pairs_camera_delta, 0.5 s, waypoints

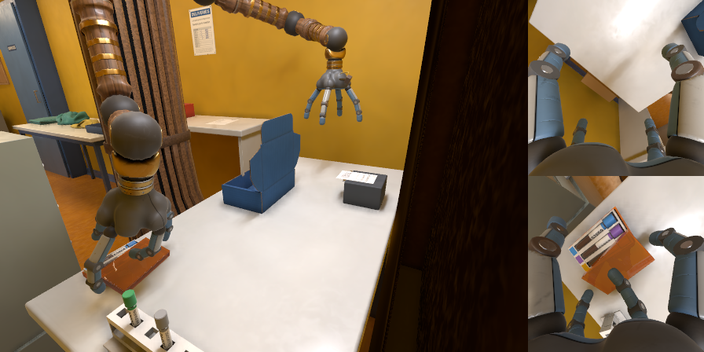R -278 176 573, -22 86 45, 90 36 -25, 89, tips 0 -115 178, 87 0 179, 0 -7 165, -87 0 179. L 277 -244 1077, 4 93 36, -52 33 -79, 195, tips 0 110 179, 110 0 179, 0 -110 179, -110 0 179. Base. Camera 401, -4 -93 -36

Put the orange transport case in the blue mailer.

R: position x=-3 y=+6 z=+5 rotation rx=-0.3 ry=-0.2 rz=+0.1 grip=+1 thumb thumb_x=+0 thumb_y=+0 thumb_z=+0 index index_x=-9 index_y=+0 index_z=+0 middle middle_x=+0 middle_y=+0 middle_z=-1 ring ring_x=+8 ring_y=+0 ring_z=+0 | L: position x=+0 y=+0 z=+0 rotation rx=+0.0 ry=+0.0 rz=-0.1 | base forward=+0 left=+0 turn_left=+0.0
